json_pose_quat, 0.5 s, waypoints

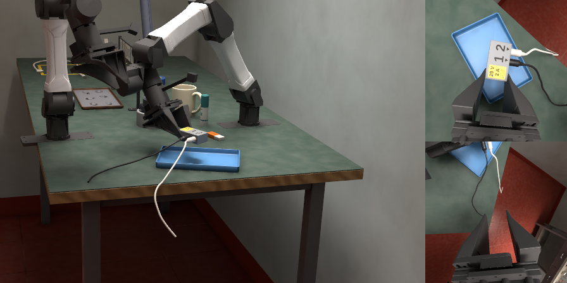R 375 -203 1023, 38 27 -88, 81 37 46, 40. L 332 -21 875, 49 27 -83, 44 -90 -3, 39. Camera 1860 -604 1352, -88 38 -29, 39 92 4
{"right": {"position": [0.375, -0.203, 1.023], "rotation": [0.093, 0.515, 0.822, 0.223], "gripper": 0.040}, "left": {"position": [0.332, -0.021, 0.875], "rotation": [0.080, -0.932, -0.213, -0.281], "gripper": 0.039}}

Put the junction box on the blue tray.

{"right": {"position": [0.375, -0.202, 1.023]}, "left": {"position": [0.331, -0.018, 0.850], "rotation": [0.080, -0.936, -0.222, -0.259], "gripper": 0.029}}
